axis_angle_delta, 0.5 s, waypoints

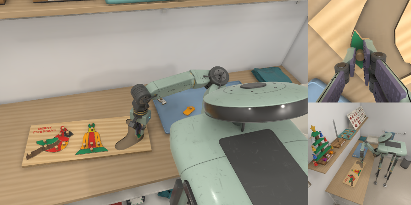R 490 201 62, 0 0 -100, 68 74 0, 11. Base. Camera -183 368 976, 66 -22 -72, -26 -96 6

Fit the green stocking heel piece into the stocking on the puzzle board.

position: 0.0 0.0 -0.5; rotation: 0.16 -0.06 -0.99 1.1; gripper: 0.7
